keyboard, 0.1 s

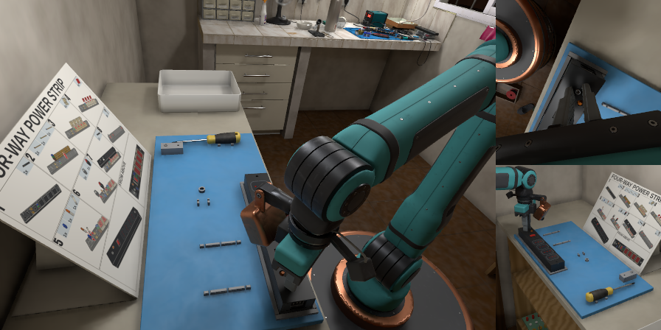R 119 449 279, 0 100 1, -61 1 -79, 14. Camera 514, 5 61 79, 100 -9 0

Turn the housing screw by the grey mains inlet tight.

> q12
